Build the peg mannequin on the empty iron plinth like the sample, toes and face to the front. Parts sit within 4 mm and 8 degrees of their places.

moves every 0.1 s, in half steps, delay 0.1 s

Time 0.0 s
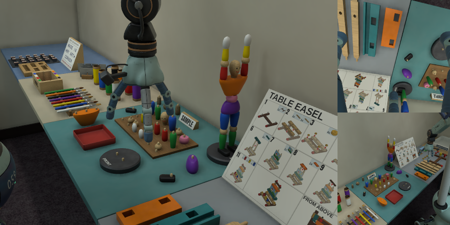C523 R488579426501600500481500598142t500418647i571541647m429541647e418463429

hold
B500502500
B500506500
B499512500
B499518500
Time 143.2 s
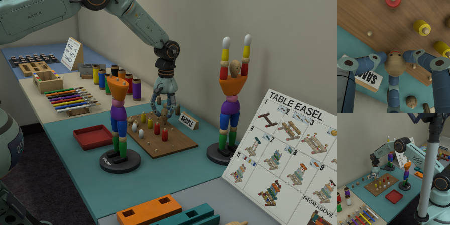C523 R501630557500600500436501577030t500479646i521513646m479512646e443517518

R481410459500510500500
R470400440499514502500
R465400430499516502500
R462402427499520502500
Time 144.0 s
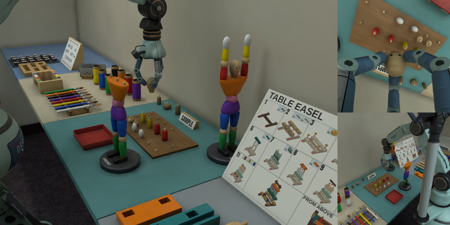C523 R487589531500600501458500591030t500479646i521513646m479512646e426480498

R463406424497526501500
R464406422499526502500
R460410419499524502500
R455418415499522502500
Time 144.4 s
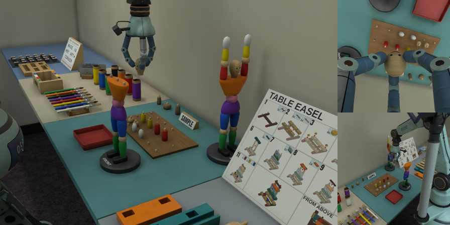C523 R479569514501600501476500597030t500479646i521513646m479512646e410466486

R453434410497520501500
R452456405497516501500
R459492418499510502500
R469520438499506502500
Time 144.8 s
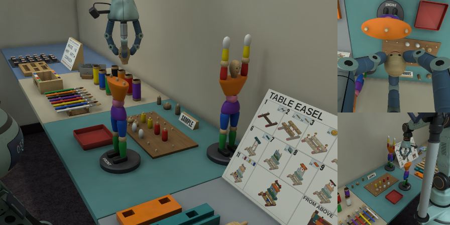C523 R469557495501600501489500599030t500479646i521513646m479512646e393458477

R484530466497504501500
R494528486
R499516497t500504499i494496498m506498498
hold
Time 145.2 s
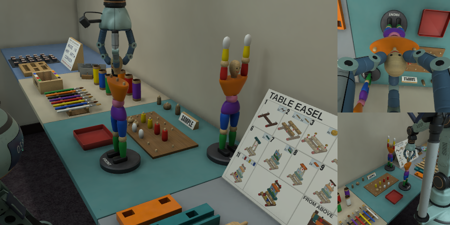C523 R465562489500600500491500600030t500479646i521513646m479512646e390457475

hold
hold
R502502501t500503499i495497498m505498499
R500506500i495498498m504498499
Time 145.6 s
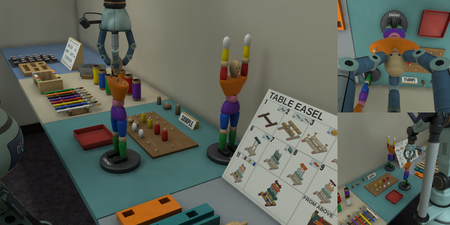C523 R465563489500600500491500600030t500479647i522512646m480512646e390457475

R500508500
R500510500
R500510500
R500508500
